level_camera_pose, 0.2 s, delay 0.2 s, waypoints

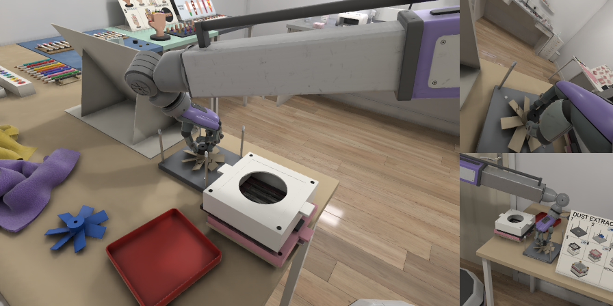R -49 395 576, 0 100 0, 91 0 40, 19, tips 15 29 122, 24 64 123, 6 63 123, -9 31 78, -18 32 70. Base. Camera 1216, 3 58 81, 100 -5 0
R488599394500600500591500540019t500500500i500500500m500500500r500500500l500500500 B500500500

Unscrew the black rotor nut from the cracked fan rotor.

R487599394500600500574500567003t501517495i499492498m500492497r500498493l502498493
